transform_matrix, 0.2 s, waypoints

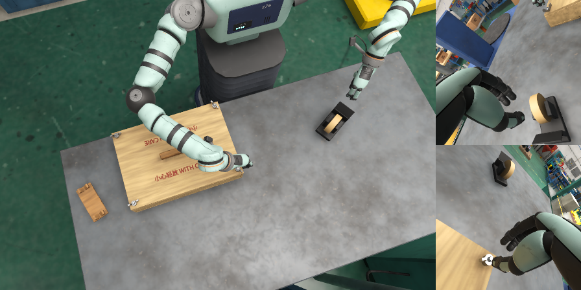R 523 -188 984, 0 1 -100, 17 98 1, 21, tips 13 23 105, 18 56 106, 3 56 105. L 411 248 1082, 0 0 -100, -82 58 0, 21, tips 13 -23 104, 18 -56 105, 3 -56 105. Base. Camera 772 -355 2091, -29 10 -95, 30 95 1
right matrix: -0.985 0.173 0.000 0.523 0.173 0.985 0.007 -0.188 0.001 0.007 -1.000 0.984; gripper: 0.021; thumb: 0.013 0.023 0.105; index: 0.018 0.056 0.106; middle: 0.003 0.056 0.105
left matrix: -0.579 -0.815 -0.001 0.411 -0.815 0.579 0.000 0.248 0.000 0.001 -1.000 1.082; gripper: 0.021; thumb: 0.013 -0.023 0.104; index: 0.018 -0.056 0.105; middle: 0.003 -0.056 0.105
base: 0.000 0.000 0.000

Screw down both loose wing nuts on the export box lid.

right matrix: -0.985 0.171 0.000 0.522 0.171 0.985 0.007 -0.189 0.002 0.007 -1.000 0.973; thumb: 0.014 0.023 0.105; index: 0.018 0.057 0.105; middle: 0.003 0.055 0.105
left matrix: -0.579 -0.815 -0.001 0.411 -0.815 0.579 0.001 0.248 0.000 0.001 -1.000 1.081
